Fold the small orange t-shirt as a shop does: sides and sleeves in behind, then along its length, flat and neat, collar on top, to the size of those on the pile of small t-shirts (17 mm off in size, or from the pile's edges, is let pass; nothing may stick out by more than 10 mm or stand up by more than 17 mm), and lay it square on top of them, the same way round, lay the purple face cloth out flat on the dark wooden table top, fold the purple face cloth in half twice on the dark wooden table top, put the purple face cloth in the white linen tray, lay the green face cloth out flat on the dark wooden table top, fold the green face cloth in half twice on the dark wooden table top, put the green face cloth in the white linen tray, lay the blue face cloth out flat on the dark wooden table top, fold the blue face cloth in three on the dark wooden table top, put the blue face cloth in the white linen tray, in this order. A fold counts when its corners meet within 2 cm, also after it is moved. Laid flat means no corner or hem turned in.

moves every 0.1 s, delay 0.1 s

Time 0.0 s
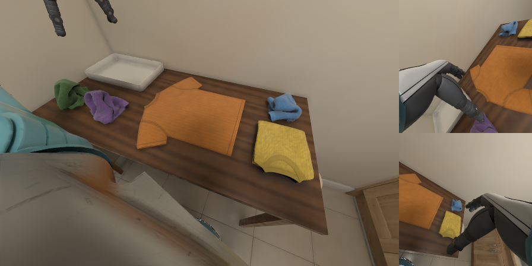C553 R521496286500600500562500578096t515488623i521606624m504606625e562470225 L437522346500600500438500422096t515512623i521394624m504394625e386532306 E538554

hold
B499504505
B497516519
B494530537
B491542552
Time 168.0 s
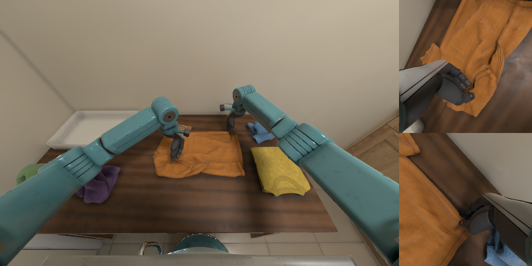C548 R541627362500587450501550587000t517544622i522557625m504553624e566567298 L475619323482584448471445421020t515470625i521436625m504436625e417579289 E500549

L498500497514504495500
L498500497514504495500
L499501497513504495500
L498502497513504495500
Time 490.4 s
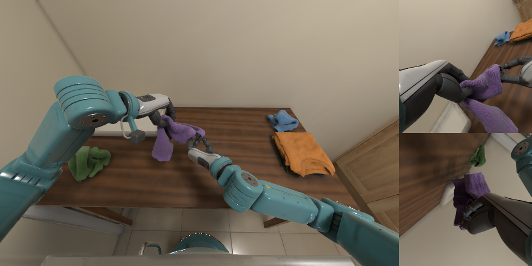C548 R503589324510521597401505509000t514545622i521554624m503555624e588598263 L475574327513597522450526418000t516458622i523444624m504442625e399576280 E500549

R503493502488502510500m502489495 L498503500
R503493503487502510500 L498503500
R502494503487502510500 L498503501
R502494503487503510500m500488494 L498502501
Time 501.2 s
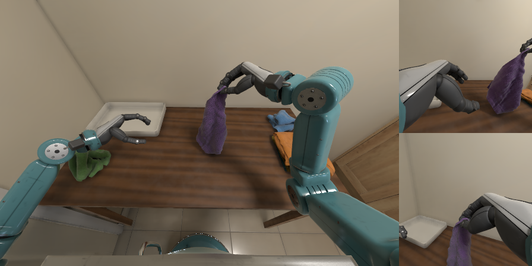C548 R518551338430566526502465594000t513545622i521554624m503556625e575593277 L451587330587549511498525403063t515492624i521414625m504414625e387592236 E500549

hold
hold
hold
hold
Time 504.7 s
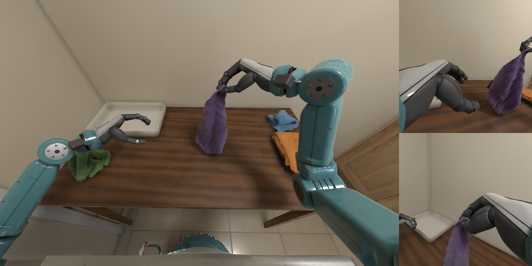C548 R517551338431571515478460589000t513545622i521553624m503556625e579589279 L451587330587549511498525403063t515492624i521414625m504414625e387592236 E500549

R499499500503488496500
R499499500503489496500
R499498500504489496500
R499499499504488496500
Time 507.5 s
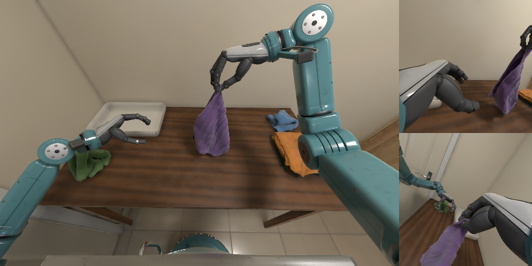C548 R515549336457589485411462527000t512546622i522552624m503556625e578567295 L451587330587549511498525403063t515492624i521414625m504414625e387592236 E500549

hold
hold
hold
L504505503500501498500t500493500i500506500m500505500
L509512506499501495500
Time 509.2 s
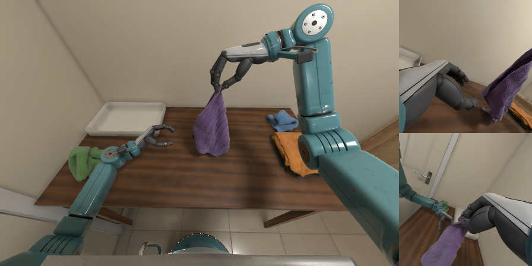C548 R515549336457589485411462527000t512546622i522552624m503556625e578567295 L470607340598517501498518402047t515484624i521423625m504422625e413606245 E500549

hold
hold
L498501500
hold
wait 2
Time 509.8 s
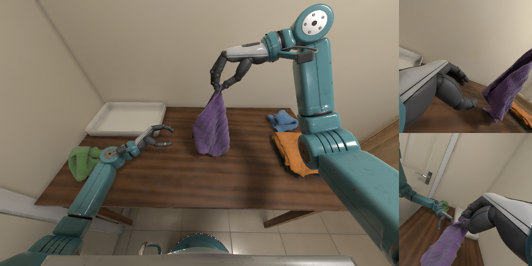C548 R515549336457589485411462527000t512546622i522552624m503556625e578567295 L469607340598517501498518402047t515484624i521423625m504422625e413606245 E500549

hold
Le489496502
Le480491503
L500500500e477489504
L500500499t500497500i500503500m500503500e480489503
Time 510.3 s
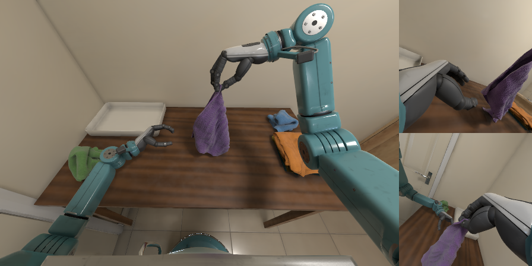C548 R515548336457589485411462527000t512546622i522552624m503556625e578567295 L469607340598517501498518402047t515484624i521423625m504422625e407603246 E500549

L501499497499497500500t500495500m500502500e486494496
L502498494498493500500t501483498i500510499m500506499e491498487
L504498490498488500500t500497500i500502500m500501500e490499480
L505496488497485499500t501486497i500509498m500506499
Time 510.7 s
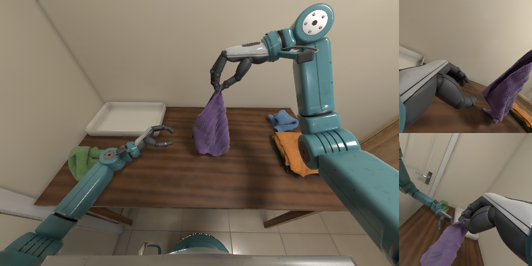C548 R515548336457589485411462527000t512546622i522552624m503556625e578567295 L470607339598518507504516401031t516474623i521429625m504426625e401601242 E500549

L506495489498486499500t499507501i500496501m500500501
L508492490499487498500e464471508
L507494491499486499500e461462523
L503500492497484500500m500499500e474470521
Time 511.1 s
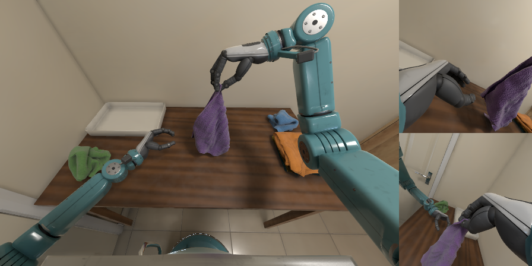C548 R515548336457589485411462527000t512546622i522552624m503556625e578567295 L473604335595516526524513404036t515478624i521427625m504427626e388591244 E500549

L505501493496483500500e493490512
L507500494496484500500e505504505
L508500495497484500500e512512502
L509499497497484499500
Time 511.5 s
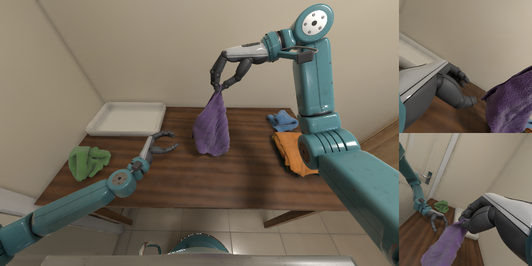C548 R515548336457589485411462527000t512546622i522552624m503556625e578567295 L475604333586518547546509412039t515480624i521426626m504426625e388590247 E500549

L509499499497484499500
L510500500497484500500
L511500500498484500500
L511500500498484499500
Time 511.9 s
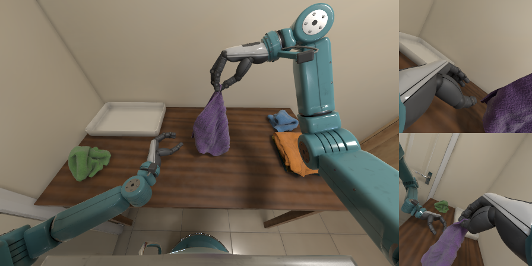C548 R515548336457589485411462527000t512546622i522552624m503556625e578567295 L478604333573520565565505424039t515480624i521426626m504426625e399599247 E500549

L511501501497484499500
L511501503497484500500
L512501504497484500500
L513501505497484499500
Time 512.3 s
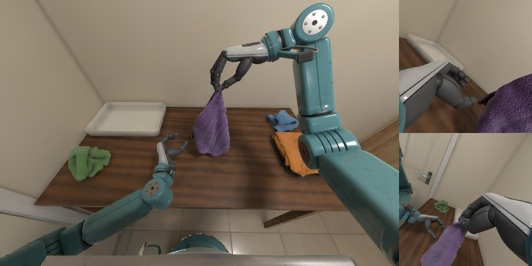C548 R515548336457589485411462527000t512546622i522552624m503556625e578567295 L482604334557523579581502441039t515480624i521426626m504426625e416607248 E500549

L511501505498486499500
L509501505498489500500
L505501503499493500500
hold
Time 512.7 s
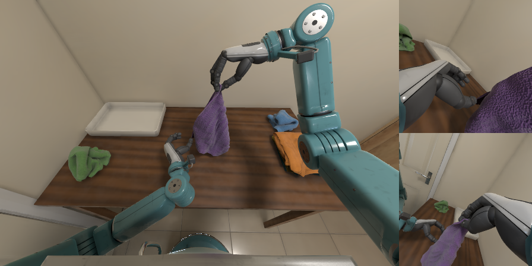C548 R515548336457589485411462527000t512546622i522552624m503556625e578567295 L486605336542525587590500457039t515480624i521426626m504426625e429610249 E500549

hold
L501501501
L503501502
L505501504
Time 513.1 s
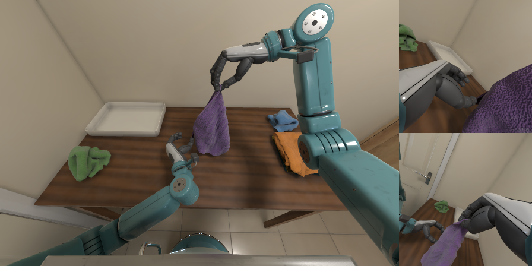C548 R515548336457589485411462527000t512546622i522552624m503556625e578567295 L486605337540525588591500458039t515480624i521426626m504426625e430610249 E500549

L506502506500501501500
L505502507
L504501507
L502500507
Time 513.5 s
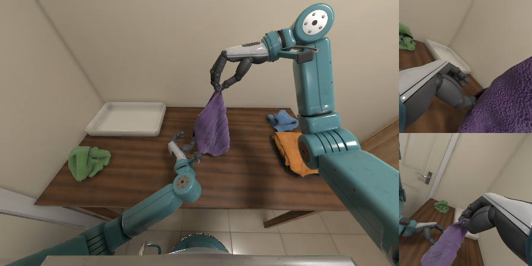C548 R515548336457589485411462527000t512546622i522552624m503556625e578567295 L488606339541525588591500458039t515480624i521426626m504426625e432609251 E500549

L502501508
L501501508
L501500508
L501500507
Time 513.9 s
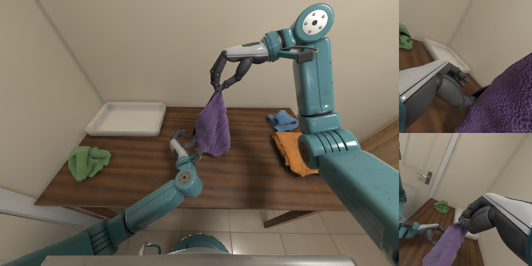C548 R515548336457589485411462527000t512546622i522552624m503556625e578567295 L489606342541525588591500458039t515480624i521426626m504426625e433609253 E500549

L500500506
hold
hold
hold
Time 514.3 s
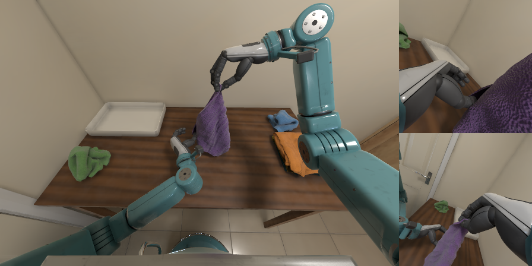C548 R515548336457589485411462527000t512546622i522552624m503556625e578567295 L489606344541525588591500458039t515480624i521426626m504426625e433609254 E500549

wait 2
L501499503499499500500e501498505
L502497505t501499500i500501500
L502497505t501495499i500504499m500502499
L502498503t500497500i500503500m500503500
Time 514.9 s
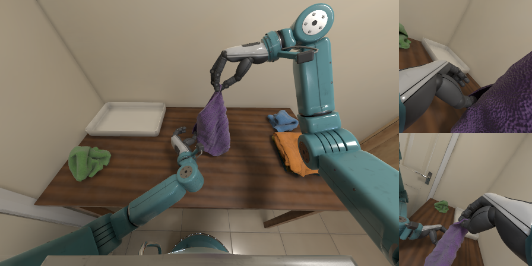C548 R515548336457589485411462527000t512546622i522552624m503556625e578567295 L490606346540526588591500458038t515479624i521427626m504426625e434608255 E500549

L503499501t500495500i500503500m500502500
L503499499t501485497i500509498m500505499
L503500498t500498500i500504500m500504500
L503500498t500499501i500503501m500504501
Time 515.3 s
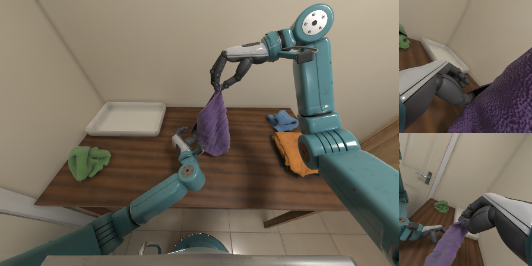C548 R515548336457589485411462527000t512546622i522552624m503556625e578567295 L491605346540526588591500458020t516468623i521435624m504432625e435608256 E500549

L504500499t499502502i500502501m500504501
L504500499t500498501i500505500m500505500
L504500498t500496500i500506500m500506500
L503500498t500494500i500505500m500506500
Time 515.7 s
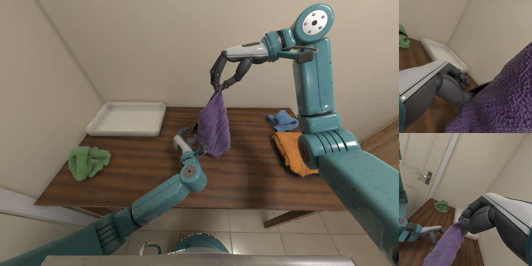C548 R515548336457589485411462527000t512546622i522552624m503556625e578567295 L492605345540526588591500458017t515469625i521439626m504437626e437608256 E500549

L503500498t500495500i500505500m500506500
L503500499t500493498i500506499m500503499
L502501499t502479491i499515494m500508496
Lt504467484i498522489m501512494
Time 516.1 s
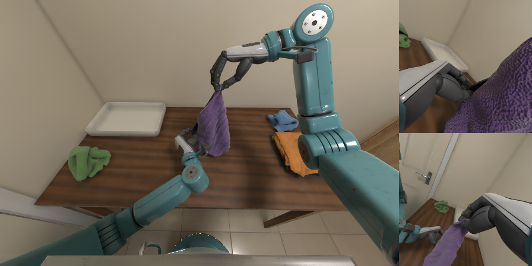C548 R515548336457589485411462527000t512546622i522552624m503556625e578567295 L494605345540526588591500458001t516461623i521446625m504444624e438608255 E500549

Lt504468483i498522489m501511495
hold
Lt504469483m500508496
Li497523488
Lt504469483m500509496
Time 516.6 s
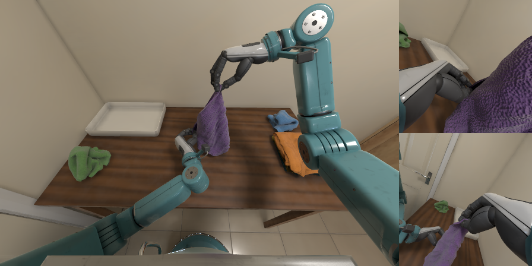C548 R515548336457589485411462527000t512546622i522552624m503556625e578567295 L494605344540526588591500458000t516458623i522446625m505448623e438608255 E500549

Li497524488
hold
Lt504468483
Lt504468482
L501499500i497525487m500509495e496497507
Lt504467482e489492519
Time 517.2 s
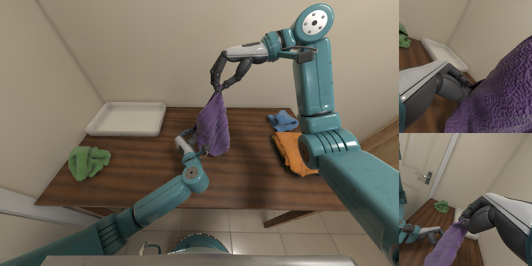C548 R515548336457589485411462527000t512546622i522552624m503556625e578567295 L494605344540526588591500458000t516458623i522446625m505448623e437608256 E500549

Le485488527
Le485485529
Le487483528
R500500499501499499500 L499500500500501500500e487484523
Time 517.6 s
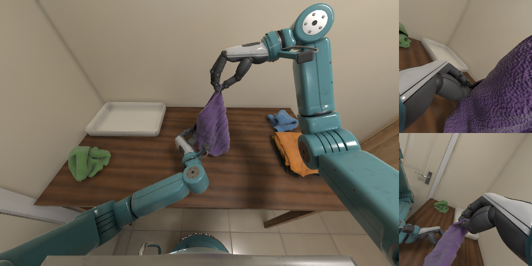C548 R515548336457589485411462527000t512546622i522552624m503556625e578567295 L494605344540525588591500458000t516458623i522446625m504449623e431602268 E500549

R500501500501498499500 L496500500500504500500e484490512
R500500500501497500500 L493499499501508500500
R499500499502496500500 L491498499502512500500
R500500499503495500500 L490497499503514500500
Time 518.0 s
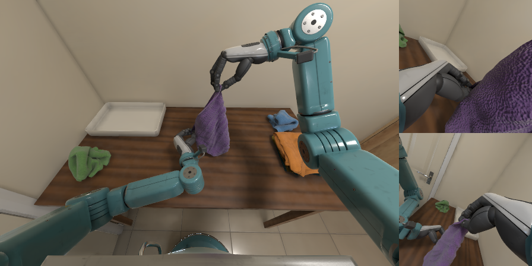C548 R515549336458590485411462524000t512546622i522552624m503556625e577566296 L492605344547525585587501452000t516458623i522446625m504449623e422599270 E500549

R500500499503495500500 L489497498503515500500
R500500499503495500500 L489496498503515501500
R500499499503495500500 L489496498503515501500
R500500499502495500500 L490496498502515500500
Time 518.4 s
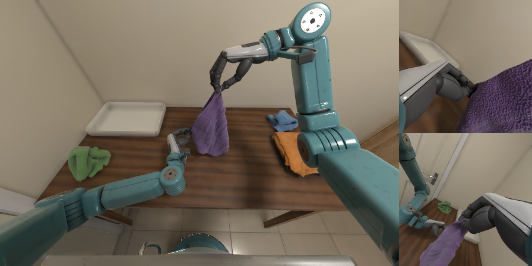C548 R515549335459590486409461516000t512546622i522552624m503556625e577566296 L488603343564522574575504434000t515456622i522447625m504449623e408594269 E500549

R500500499502495500500 L490495498502515500500
R500500499503495500500 L490494499503515500500e470479498
R500500498503495500500 L490495499503515500500
R500500498503494500500 L490494498502515501500m501509496
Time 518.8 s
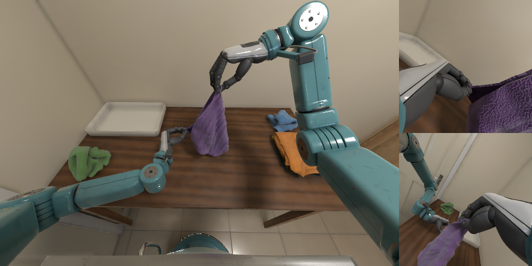C548 R515549335460591487408461508000t512546622i522552624m503556625e576565297 L485601342578519559559506420000t515456622i522447625m504449623e395586268 E500549

R500500498504493500500 L490494498502514502500
R501500499504492501500e502495502 L490493498502514502500
R502501499504492501500 L490493498502515502500m499509495
R503501498504492500500e505493501 L491492498502515502500
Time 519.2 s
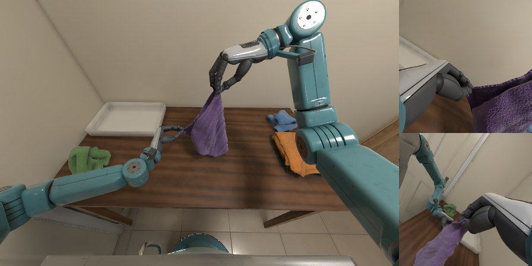C548 R515549334461591487408460498000t512546622i522551624m503556625e576563297 L482599341587520545544509411000t515456622i522448625m506449624e388580266 E500549

R503501497505491500500 L491491498502515503500i497523488
R504500497505491500500e505493501 L491491498502515503500
R504501498504492500500e505493501 L491490498502515502500
R504501498504492500500e505494501 L493491498502514502500t506469482
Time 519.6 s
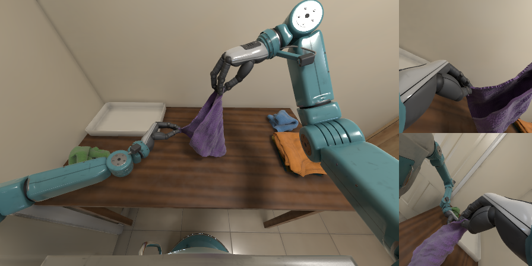C548 R517549333462592489410461482000t512546622i522551624m503556625e578560298 L478595339595522523520514403000t514456622i521448625m504449624e381572263 E500549

R503501497504493500500e504496500 L495491497502512502500i497523487
R503501498503494500500 L498492498502511502500
R504501498503494500500e504495500 L496492498501508503500e509524483
R504502497504491500500e506493500 L493491497500505506500e495495496
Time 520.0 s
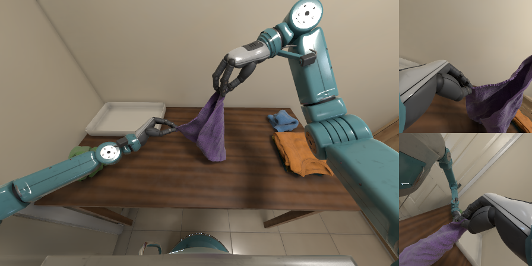C548 R518550333463592490412462473000t512546622i522551624m503556625e579559298 L476591337597524509504517402000t514456622i522448625m504449624e382577258 E500549

R505502497505490501500e507491500 L494486495500503509500e485473507
R505503497505490501500e506493500 L495486496500501509500e485472507
R505503497505492500500e506494500 L497487496500500508500e491483502
R505503497504492500500e505495500 L498487496500499508500m501509495e496495498
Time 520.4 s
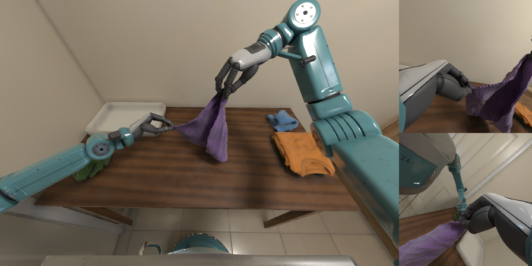C548 R520551331464593491417463458000t512546622i522551624m503556625e582555298 L473587336593536504498517401000t514456622i522448625m504449623e378571258 E500549

R507503496505491500500e506494500 L497484496501498510500
R509505496506489500500e507493499 L496480495501498512500
R510506495507487500500e508492499 L497477494500498514500
R509507495507486500500e508492498 L498477493500497515500
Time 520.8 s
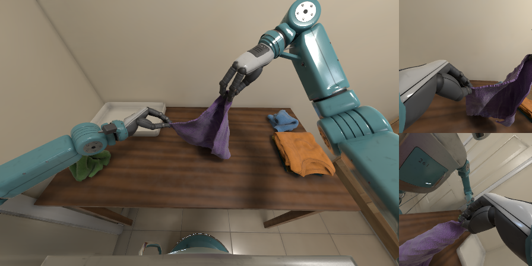C548 R523552330465593493422467447000t512546622i522551624m503556625e584554298 L472581334588547506498517402000t514456622i522448625m504450623e377570257 E500549

R508507495507487500500e507492499 L499479494501497515500
R507506496507487501500e506491499 L500480494502497515500
R507507496507486500500e505491500 L501482494502497514500
R507507497507486500500e505491499 L502483495502497514500
